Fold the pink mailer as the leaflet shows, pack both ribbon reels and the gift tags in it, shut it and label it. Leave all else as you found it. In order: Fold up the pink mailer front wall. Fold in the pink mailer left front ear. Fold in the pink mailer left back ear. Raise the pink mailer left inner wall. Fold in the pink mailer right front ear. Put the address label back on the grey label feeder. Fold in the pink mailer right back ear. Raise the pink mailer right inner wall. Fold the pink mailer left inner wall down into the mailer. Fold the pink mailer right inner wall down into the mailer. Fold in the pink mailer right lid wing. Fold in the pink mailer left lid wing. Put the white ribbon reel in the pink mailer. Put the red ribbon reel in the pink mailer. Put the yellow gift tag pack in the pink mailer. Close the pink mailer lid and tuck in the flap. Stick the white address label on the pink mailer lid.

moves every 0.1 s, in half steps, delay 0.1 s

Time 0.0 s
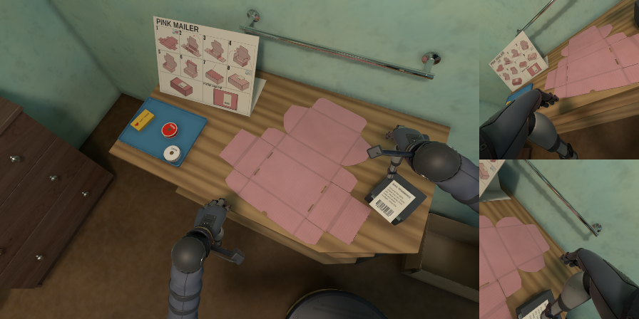C565 R577681326500600500522500598096t515488623i521606624m504606625r487607622l472604602e635667264 L461704289500600500478500403096t515512623i521394624m504394625r487393622l472396602e436710211

hold
R500494500 L500494500
R500482500e500482500 L500482500e500482500
R500466500e500466500 L500466500e502466499
R502452499e500454500 L502452499e500454500
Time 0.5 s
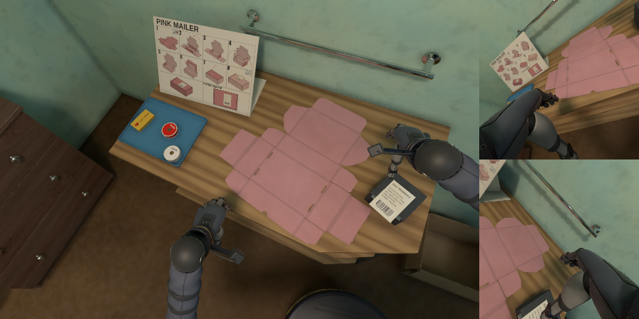C565 R577677326500600500522500598096t515488623i521606624m504606625r487607622l472604602e634663264 L461700289500600500478500403096t515512623i521394624m504394625r487393622l472396602e436706212

R502444499e498450501 L502444499e496450505
R500448500e498450501 L500448500e496452505
R500458500e500458500 L500458500e500458500
R500460500e500460500 L500460500e502460499
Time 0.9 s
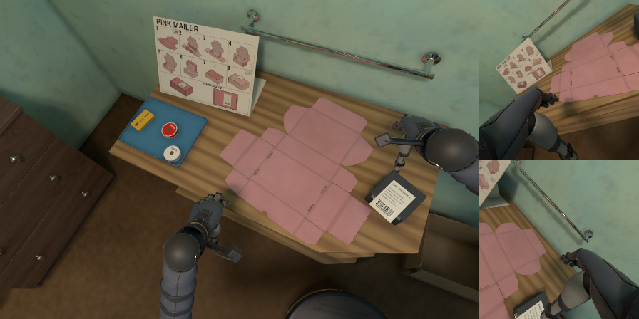C565 R577667326500600500522500598096t515488623i521606624m504606625r487607622l472604602e634655264 L461690289500600500478500403096t515512623i521394624m504394625r487393622l472396602e436698212

R502456499e500458500 L500456500e500456500
R502462499e502460499 L500462500e500460497
R500476500e504470499 L500476500e504470492
hold
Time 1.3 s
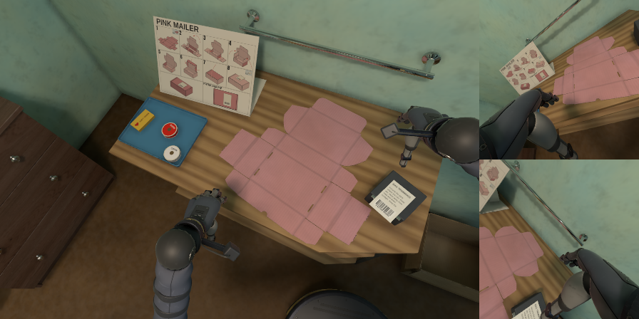C565 R577659326500600500522500598096t515488623i521606624m504606625r487607622l472604602e635645264 L461682289500600500478500403096t515512623i521394624m504394625r487393622l472396602e436688212

L500498500
R500500500
hold
hold
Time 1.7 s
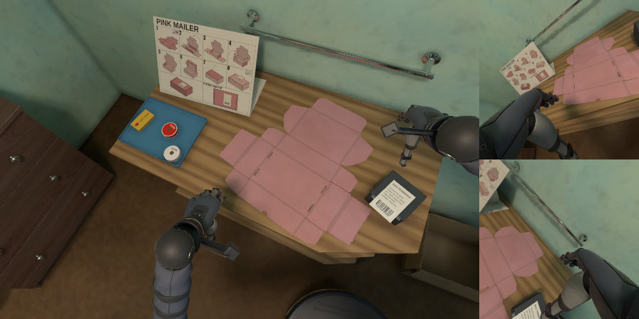C565 R577659326500600500522500598096t515488623i521606624m504606625r487607622l472604602e635644264 L461682289500600500478500403096t515512623i521394624m504394625r487393622l472396602e436688211

B500500499
B500500496
B500500490
B500500483
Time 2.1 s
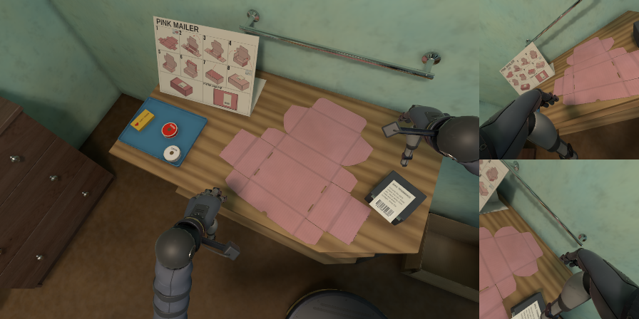C565 R578659326500600500523500597096t515488623i521606624m504606625r487607622l472604602e635644264 L461681289500600500477500403096t515512623i521394624m504394625r487393622l472396602e437688212

B500500476
R504500499 B500500470
L503500500 B500500464
B500500459
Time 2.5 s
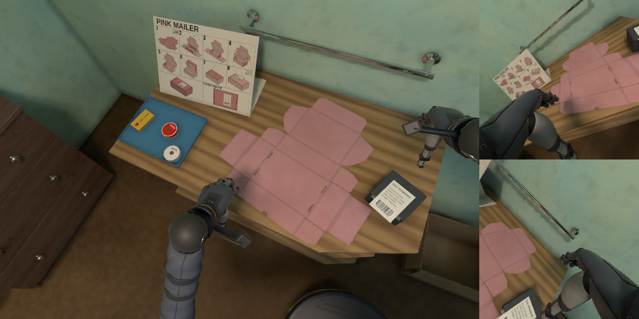C565 R591659324500600500531500595096t515488623i521606624m504606625r487607622l472604602e643644256 L472682298500600500468500405096t515512623i521394624m504394625r487393622l472396602e440688223

B500500454
B500500448
R502500499 L502498499 B500500443
L503498500 B500500439
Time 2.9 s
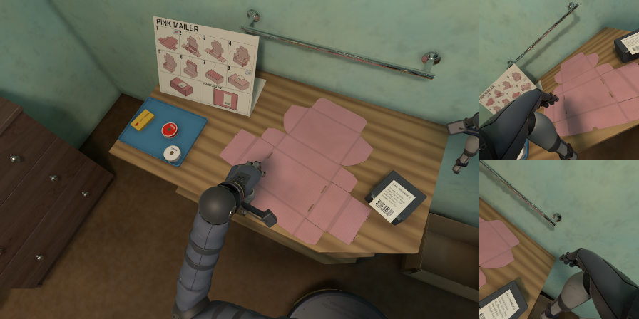C565 R610659318500600500543500590096t515488623i521606624m504606625r487607622l472604602e651644247 L488682308500600500456500410096t515512623i521394624m504394625r487393622l472396602e445688235

B500500435
R502498499 B500500430
B500500426
B500500423
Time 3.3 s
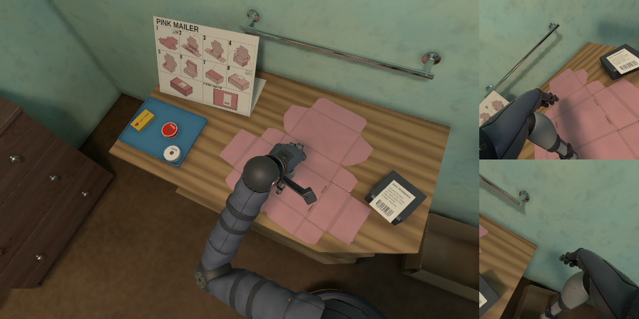C565 R640659303500600500563500578096t515488623i521606624m504606625r487607622l472604602e665644222 L519681321500600500437500422096t515512623i521394624m504394625r487393622l472396602e463687262

R502500499 B500500421
B500500418
B500500416
B500500414
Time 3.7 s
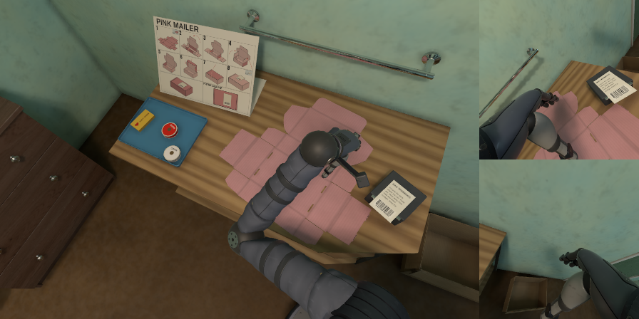C565 R668659280500600500579500561096t515488623i521606624m504606625r487607622l472604602e672644195 L554681326500600500420500440096t515512623i521394624m504394625r487393622l472396602e485687282

B500500414
B500500413
B500500412
B500500412
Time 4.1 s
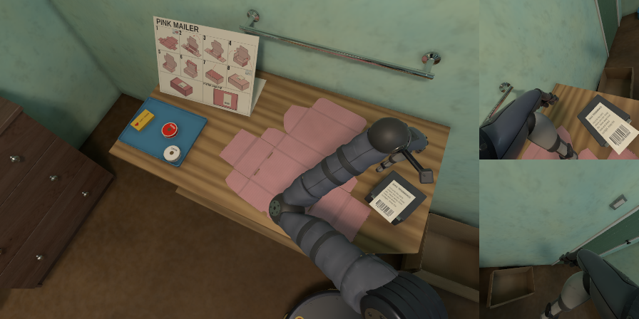C565 R690659248500600500592500538096t515488623i521606624m504606625r487607622l472604602e672644166 L592681322500600500408500462096t515512623i521394624m504394625r487393622l472396602e514687297

B500500413
B500500415
B500500417
B500500419
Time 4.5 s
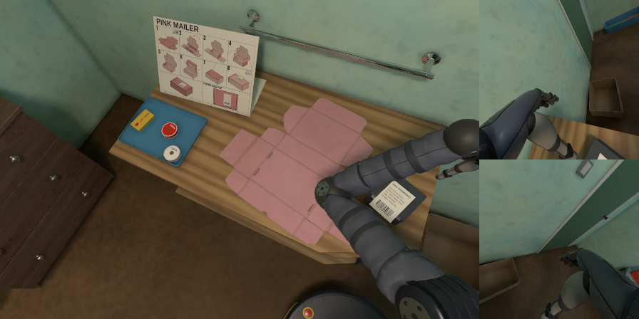C565 R703659213500600500599500514096t515488623i521606624m504606625r487607622l472604602e665644137 L627681309500600500401500486096t515512623i521394624m504394625r487393622l472396602e545687305

B500500421
B500500424
B500500427
B500500431
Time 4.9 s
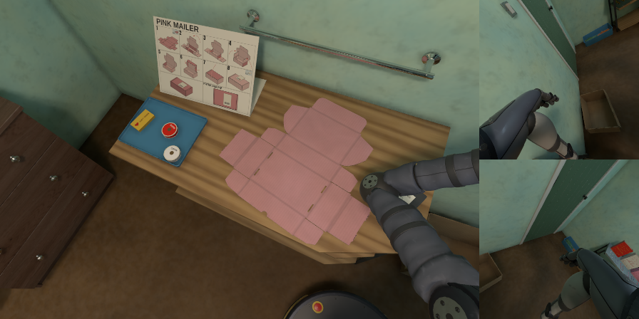C565 R707659180500600500600500491096t515488623i521606624m504606625r487607622l472604602e653644114 L654681290500600500400500509096t515512623i521394624m504394625r487393622l472396602e574687304

B500500435
B500500440
B500500445
B500500450
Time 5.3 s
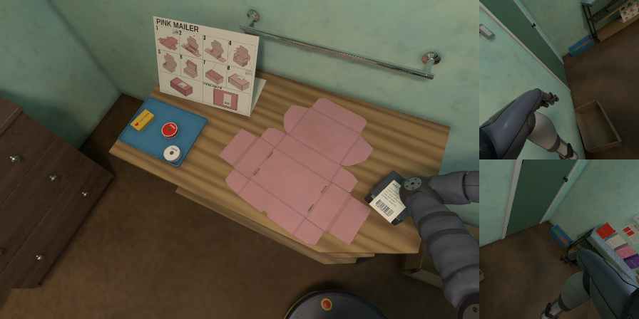C565 R705659153500600500596500473096t515488623i521606624m504606625r487607622l472604602e640644098 L673681271500600500404500527096t515512623i521394624m504394625r487393622l472396602e597687299

L498500501 B500500455
R500500503 B500500460
B500500466
B500500473
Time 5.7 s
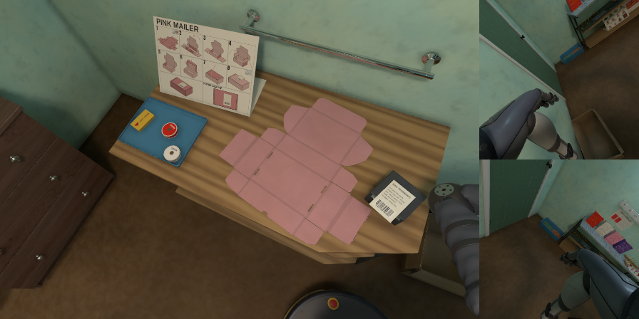C565 R700659135500600500592500462096t515488623i521606624m504606625r487607622l472604602e629644089 L683681256500600500408500538096t515512623i521394624m504394625r487393622l472396602e611688294

L498500501 B500500479
B500500485
R500498503 L498500501 B500500491
B499500496
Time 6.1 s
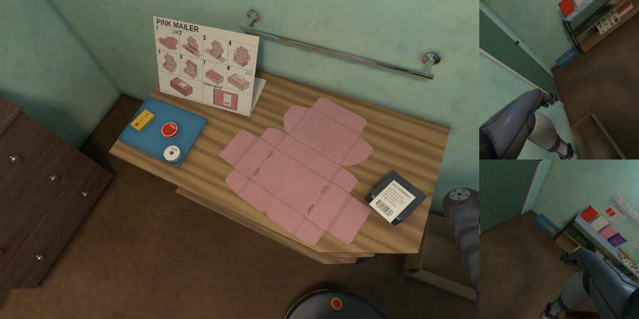C565 R698659129500600500590500457096t515488623i521606624m504606625r487607622l472604602e625644086 L687681250500600500410500543096t515512623i521394624m504394625r487393622l472396602e616688291

B495500499
B489500501
L497498502 B481500501
B474500501
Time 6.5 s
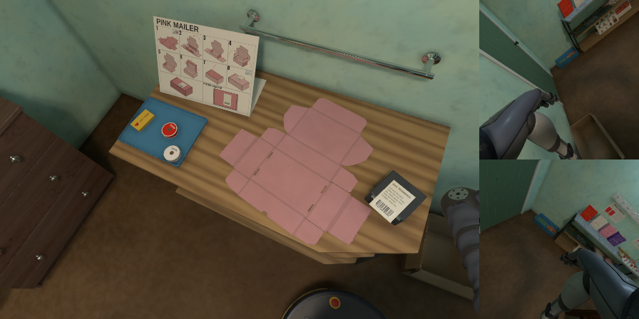C565 R695659130500600500590500457096t515488623i521606624m504606625r487607622l472604602e621644088 L683682252500600500410500543096t515512623i521394624m504394625r487393622l472396602e612688293

B467500500
B461500500
B454500500
B449500500
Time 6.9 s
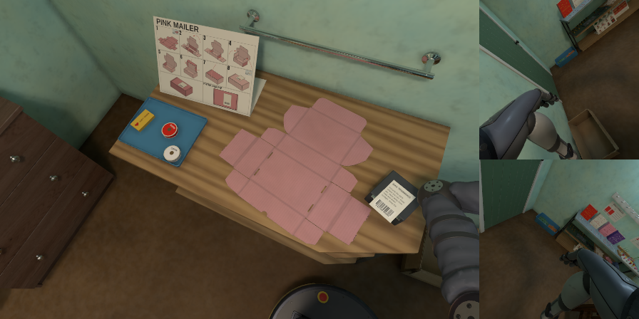C565 R682659136500600500590500457096t515488623i521606624m504606625r487607622l472604602e611644093 L671682258500600500410500543096t515512623i521394624m504394625r487393622l472396602e602688298

B444500500
B439500500
B435500500
B432500499
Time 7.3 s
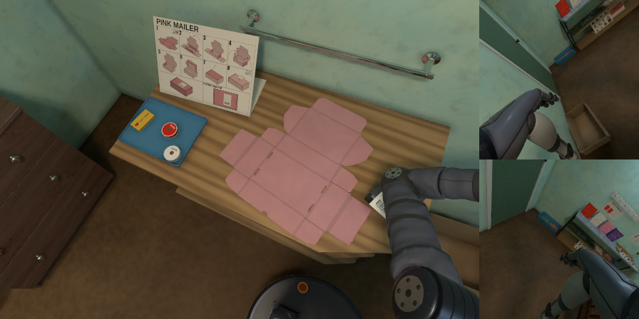C565 R657659148500600500590500457096t515488623i521606624m504606625r487607622l472604602e583644106 L645682270500600500410500543096t515512623i521394624m504394625r487393622l472396602e575688311

B429500499
B427500500
B427500500
B427500500
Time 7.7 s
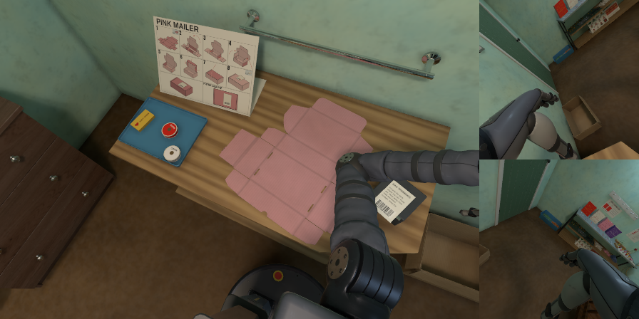C565 R628658162500600500590500457096t515488623i521606624m504606625r487607622l472604602e556644119 L617681283500600500410500543096t515512623i521394624m504394625r487393622l472396602e547688324

B427500500
B427500500
B429500500
B432500500
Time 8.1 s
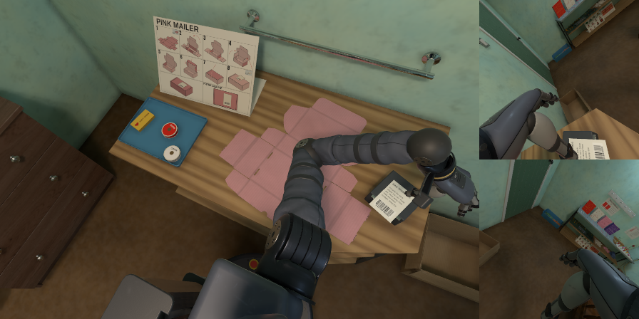C565 R604658173500600500590500457096t515488623i521606624m504606625r487607622l472604602e534644129 L593681295500600500410500543096t515512623i521394624m504394625r487393622l472396602e526688334

B436500500
B440500499
B445500499
B450500500
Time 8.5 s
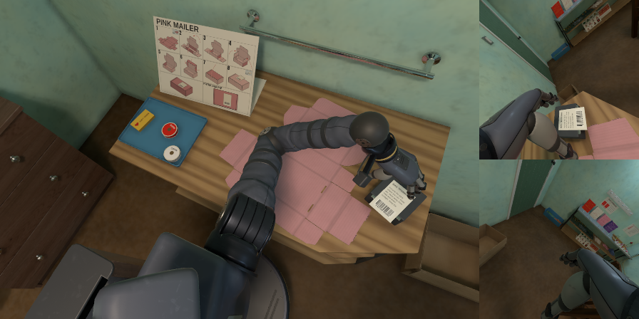C565 R577658186500600500590500457096t515488623i521606624m504606625r487607622l472604602e504644143 L566681308500600500410500543096t515512623i521394624m504394625r487393622l472396602e496688348

B455500500
B461500500
B468500500
B475500500
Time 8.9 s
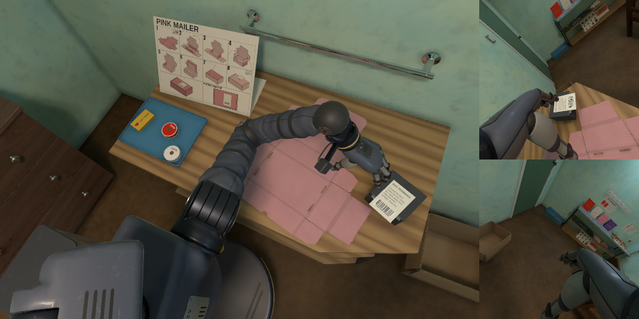C565 R561658193500600500590500457096t515488623i521606624m504606625r487607622l472604602e489644151 L550681315500600500410500543096t515512623i521394624m504394625r487393622l472396602e480688356

B482500500
B490500500
B496500501
B500500505
